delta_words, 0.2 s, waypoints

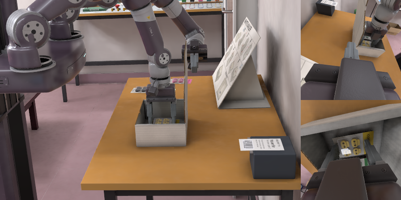R 6 625 1591, 0 100 1, 100 0 -10, 68. L 132 488 1738, -10 33 -94, -99 -1 10, 0. Base. Camera 652, -2 33 94, 100 5 0

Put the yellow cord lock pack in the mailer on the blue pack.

R up 18 near 2 tipaway 0 open 5 L right 0 B500500500
